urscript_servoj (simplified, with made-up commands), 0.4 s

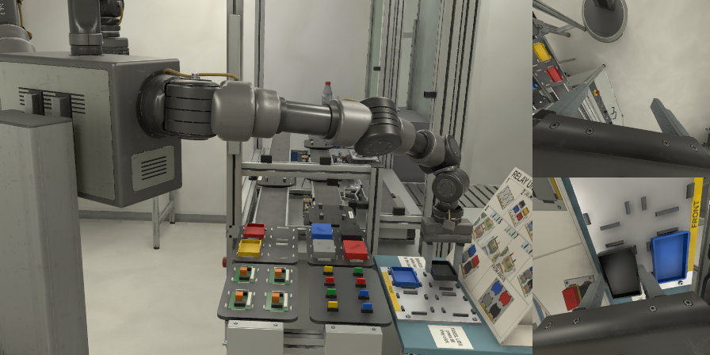R joints 84 44 -125 35 -61 28 60, 560 -623 39, 0 0 -100, -49 87 0, 55. L joints -19 142 49 127 -67 47 169, 375 292 438, 0 0 -100, 0 100 0, 110. Torso joints 936. Base. Camera -735 -925 598, 82 51 -26, 54 -84 2
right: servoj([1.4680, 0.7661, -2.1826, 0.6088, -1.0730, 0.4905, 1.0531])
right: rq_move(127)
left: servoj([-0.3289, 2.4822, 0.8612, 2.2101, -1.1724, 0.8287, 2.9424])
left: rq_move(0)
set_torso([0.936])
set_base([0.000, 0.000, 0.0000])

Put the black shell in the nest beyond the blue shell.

right: servoj([1.4652, 0.7647, -2.1816, 0.6071, -1.0705, 0.4909, 1.0551])
right: rq_move(150)
set_base([0.000, 0.000, 0.0003])
